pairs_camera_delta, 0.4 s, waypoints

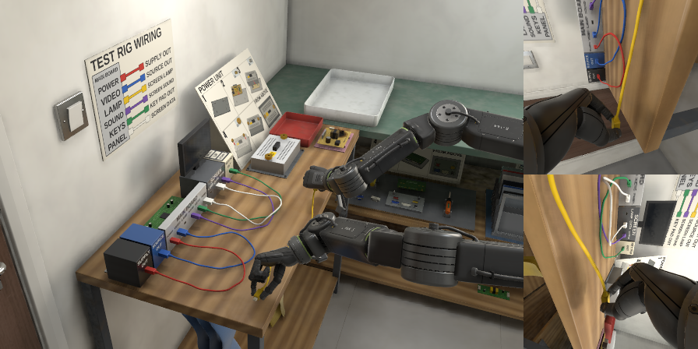R 158 34 1477, 16 15 98, -96 -20 18, 3, tips 11 27 105, 14 49 106, 6 37 56, -8 34 50, -18 33 46. L -7 260 1110, -39 89 -23, 89 30 -34, 3, tips 12 -28 104, 13 -49 106, 5 -37 58, -8 -34 52, -17 -33 47. Base. Camera 851, 1 -85 -53

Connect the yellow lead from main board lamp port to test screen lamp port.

R: position x=-7 y=-8 z=-40 rotation rx=+0.2 ry=-17.1 rz=-11.5 grip=-3 thumb thumb_x=+2 thumb_y=+11 thumb_z=-3 index index_x=+2 index_y=-11 index_z=-4 middle middle_x=+0 middle_y=+0 middle_z=-1 ring ring_x=+0 ring_y=+1 ring_z=-1 little little_x=+0 little_y=+1 little_z=-1 | L: position x=+19 y=-44 z=+18 rotation rx=-0.2 ry=+17.5 rz=+10.9 grip=-3 thumb thumb_x=+1 thumb_y=-11 thumb_z=-3 index index_x=+2 index_y=+10 index_z=-4 middle middle_x=+0 middle_y=+0 middle_z=-3 ring ring_x=+0 ring_y=-1 ring_z=-3 little little_x=+0 little_y=-1 little_z=-3 | base forward=+0 left=+0 turn_left=+0.0
